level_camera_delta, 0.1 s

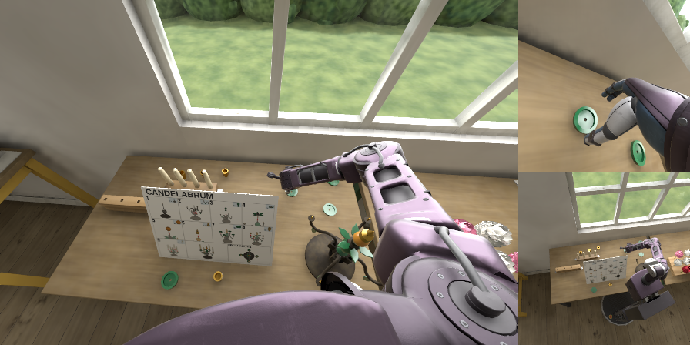R 147 686 414, 0 100 0, 56 0 83, 72, tips 12 -3 104, 20 81 105, 5 82 105, -8 34 55, -18 33 50. Base. Camera 753, 0 82 57, 100 0 0

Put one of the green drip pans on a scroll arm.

R501523501500500500501t500500500i500500500m500500500r500500499l500500500 B500500500
